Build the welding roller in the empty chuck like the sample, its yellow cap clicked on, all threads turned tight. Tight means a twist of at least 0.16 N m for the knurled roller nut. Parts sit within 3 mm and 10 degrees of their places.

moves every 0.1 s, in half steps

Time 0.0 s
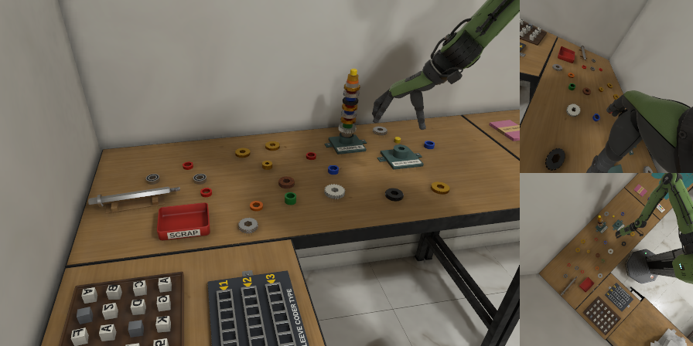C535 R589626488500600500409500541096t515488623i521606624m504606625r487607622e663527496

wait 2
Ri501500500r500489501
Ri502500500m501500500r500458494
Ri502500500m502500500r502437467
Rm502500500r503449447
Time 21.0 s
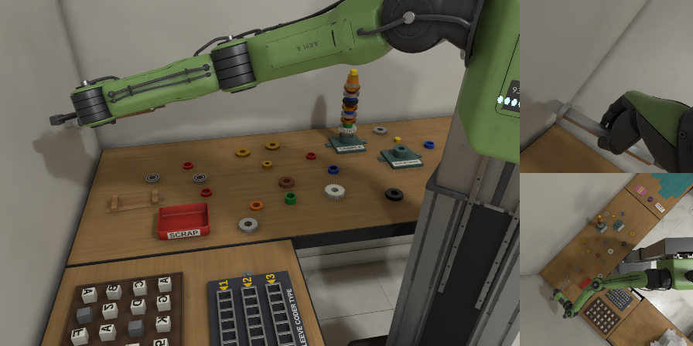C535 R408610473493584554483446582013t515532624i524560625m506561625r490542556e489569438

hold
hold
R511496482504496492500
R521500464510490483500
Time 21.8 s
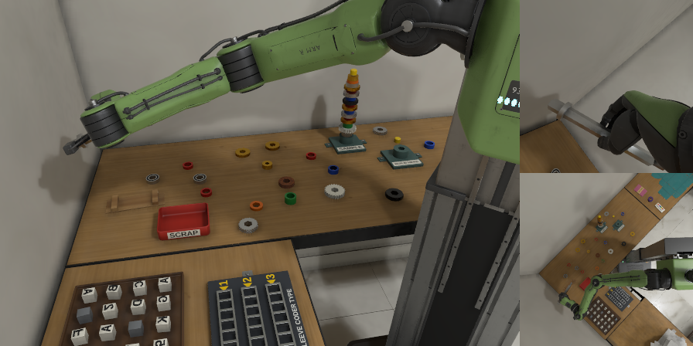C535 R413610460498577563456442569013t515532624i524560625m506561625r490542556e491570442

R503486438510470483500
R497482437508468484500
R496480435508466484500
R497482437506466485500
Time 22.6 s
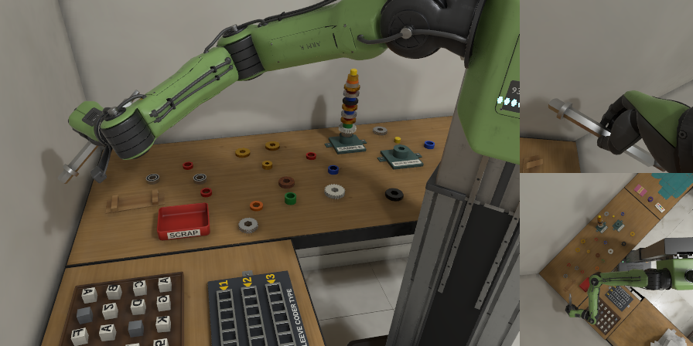C535 R413605434481571568419449530013t516532624i524561625m506561625r490543556e492565447

R517488437510466487500
R523488438510468487500
R529490438512468486500
R533492440512468486500
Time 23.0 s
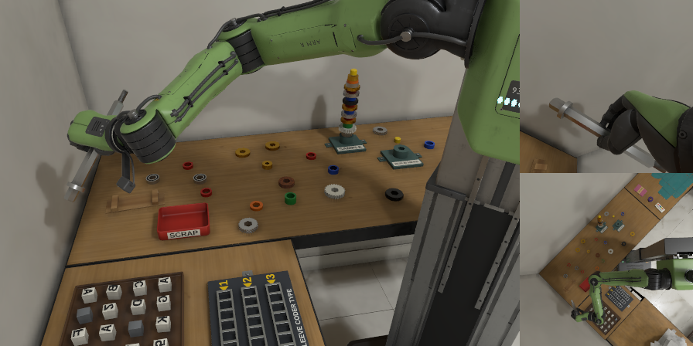C535 R418603421471567569410456505013t516532624i524561625m506561625r490543556e492562448

R532494446512472489500
R531494454510476490500
R525496466507482492500
R518498477505488494500
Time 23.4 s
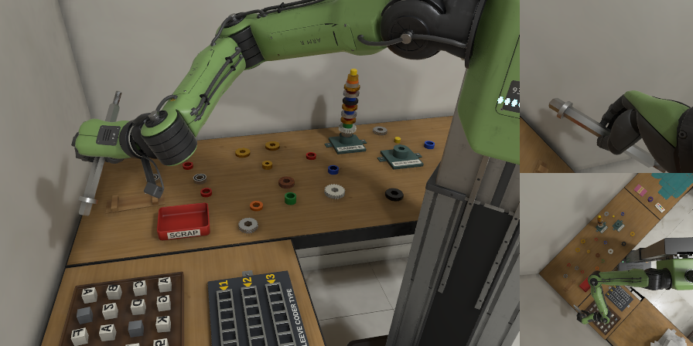C535 R423602413465564568408463488013t516532624i524561626m506561625r490543556e492560449

R510498487
hold
Rt501525490
hold
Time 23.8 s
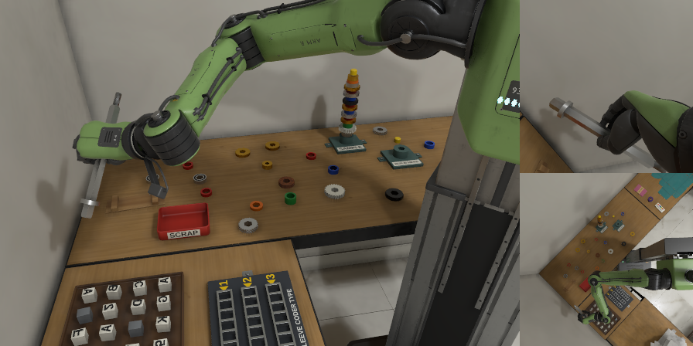C535 R423602412465564568408464486013t516532624i524561626m506561625r490543556e492561449

hold
B500500496
B500500490
B500500482
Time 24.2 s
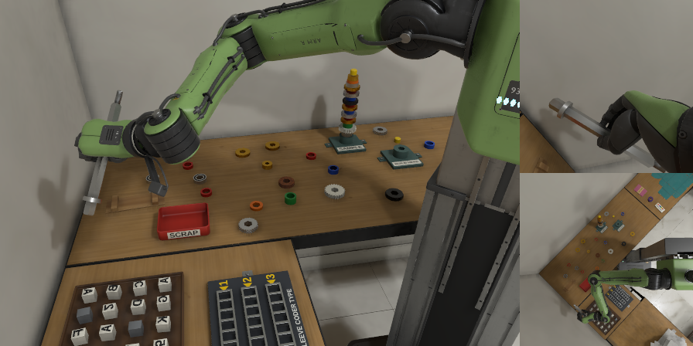C535 R424602415466564569408464488013t516532624i524561626m506561625r490543556e493561450

B500500474
B500500466
B500500459
B500500453
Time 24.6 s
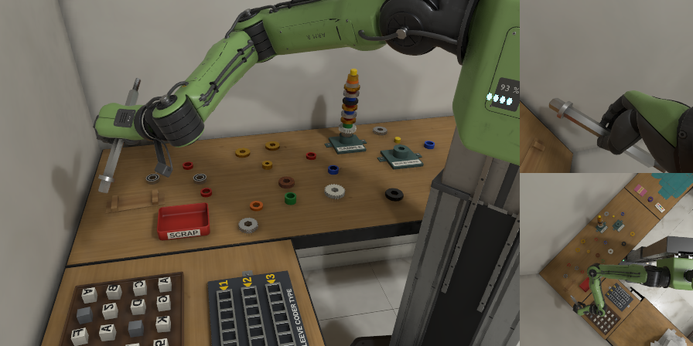C535 R427602434473564572407464498013t516532624i524561626m506561625r490543556e499561460

R503496500 B500500448
B500500442
B500500436
B500500431
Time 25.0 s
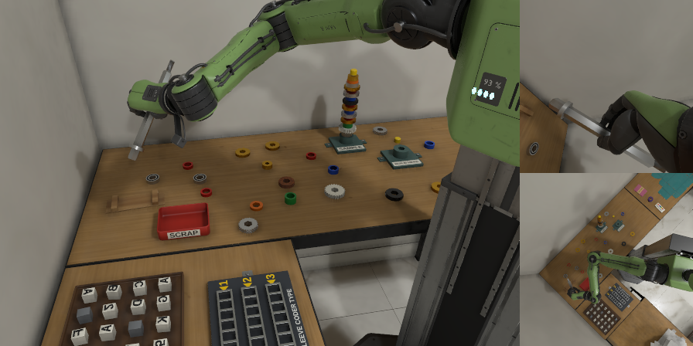C535 R436603460484564575408464512013t516532624i524561626m506561625r490543556e512560477

Rt500524491m500490496 B500500427
B500500423
B500500421
R503496498 B500500418
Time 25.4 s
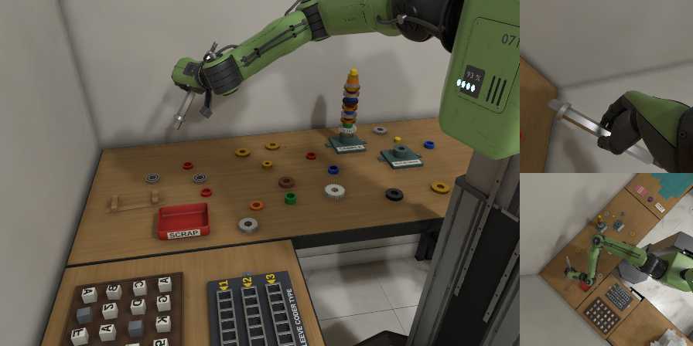C535 R456603496502564577413464532013t515532624i524561625m507561625r490543556e534560495

B500500415
B500500414
R502496499 B500500414
B500500415
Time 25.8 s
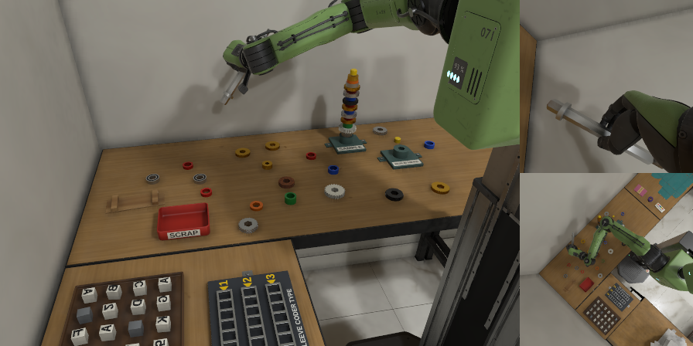C535 R491603534523564573425464556013t515532624i524560625m507561625r490543556e562560510

B500500415
B500500416
B500500419
B500500421
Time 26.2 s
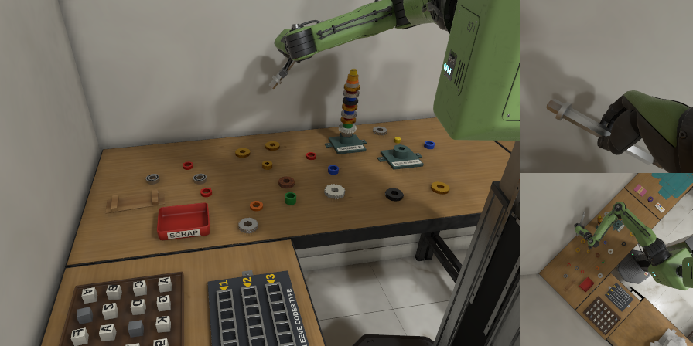C535 R530603557540564565441464572013t515532624i524560625m507561625r490543556e593560516

B500500425
B500500429
B500500434
B500500439
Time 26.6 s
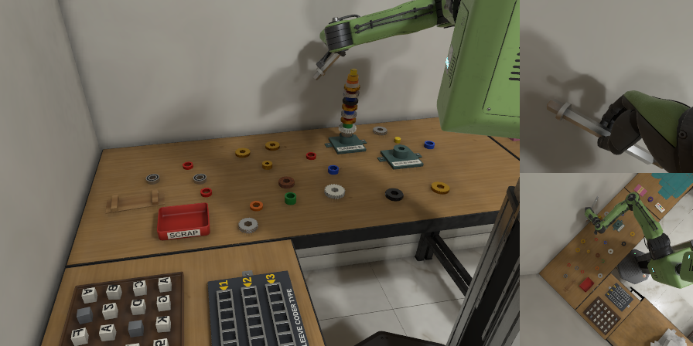C535 R565603568553564556457464583013t515532624i524560625m507561625r490543556e620560515

B500500445
R496494495 B500500451
B500500457
B500500464
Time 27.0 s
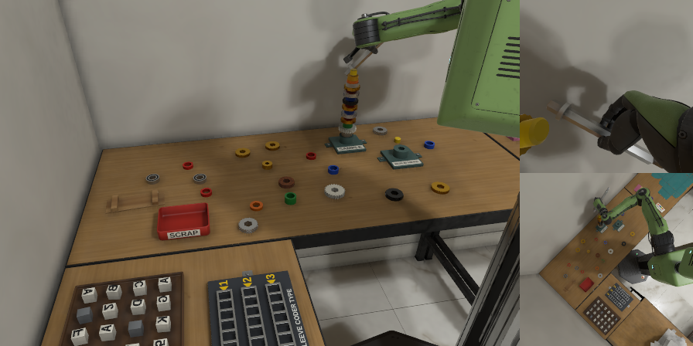C535 R588602571559564548468464587013t515532624i524560625m507561625r490543556e638561512

Rt502525491m499490495 B500500471
B500500479
B500500486
R496496498
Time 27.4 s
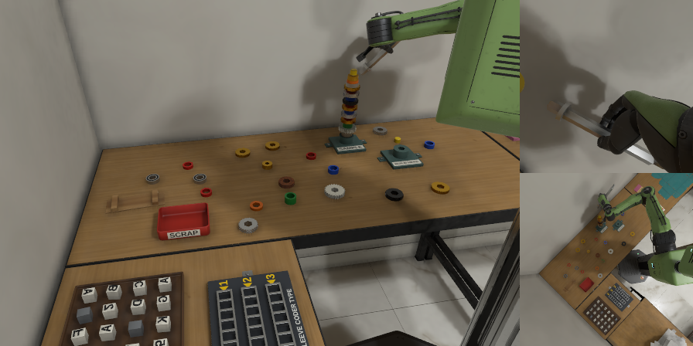C535 R600603572562564544474464589013t515532625i524560625m506561625r490543556e646561509

hold
hold
hold
hold
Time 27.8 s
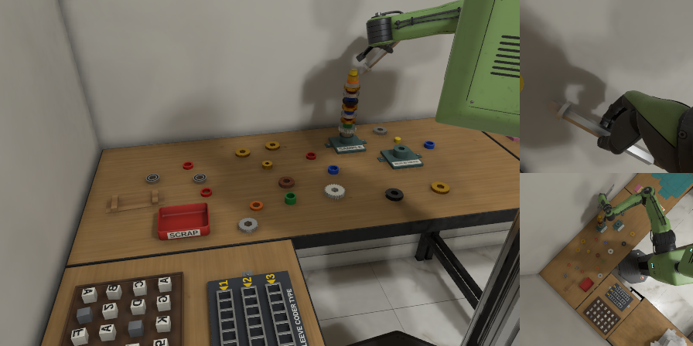C535 R600602572562564544474464590013t515532625i524560625m506561625r490543556e646561509

R508516491496494491500
R518536484491486482500
R526548481488482474500
R528552477487480472500
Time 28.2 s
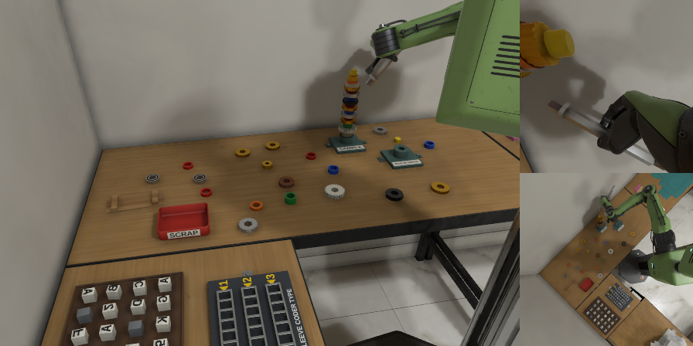C535 R605610570567558547461475588013t515532625i524560625m506561625r490543556e648558509

R528554474484478472500
R527554472482478473500
R524550472479480473500
R523548470481480474500
